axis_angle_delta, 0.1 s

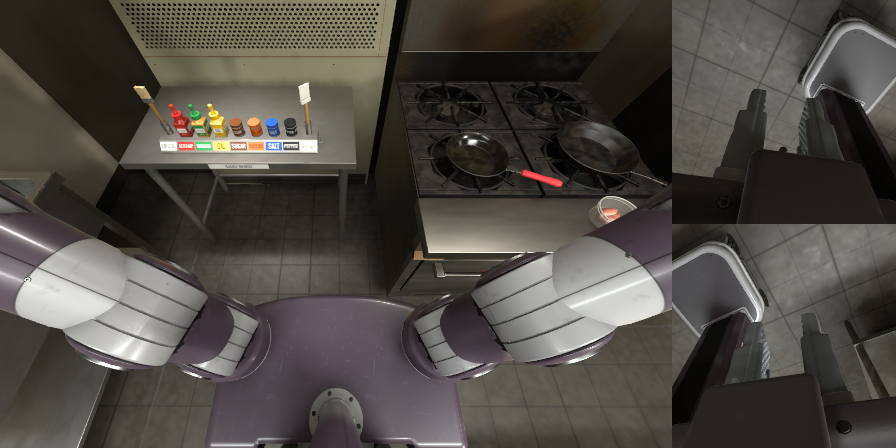R 166 -458 1077, 0 0 -100, -26 -97 0, 27. L 166 455 1074, 0 0 -100, 26 -97 0, 27. Base. Head 0 60. Camera 4 -1 1695, 50 0 -87, 0 -100 0

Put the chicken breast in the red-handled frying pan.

right position: 0.1 0.4 0.1; rotation: -0.90 0.44 0.02 0.3
left position: 0.1 0.4 -0.2; rotation: -0.80 0.60 -0.07 0.2
base: 0.3 -1.3 0.0
